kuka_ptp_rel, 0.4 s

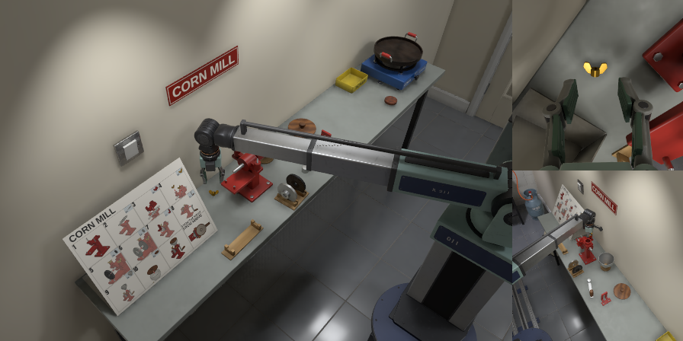R joints 70 86 220 220 0 -86 67, 358 -843 79, 0 0 -100, -68 74 0, 47. Torso joints 701. Base. Camera 1062 -35 1275, -51 -44 -74, -65 76 0

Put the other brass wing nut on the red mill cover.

PTP_REL {A1 0.02, A2 -0.57, A3 0.8, A4 0.8, A5 0.06, A6 0.73, A7 2.11}
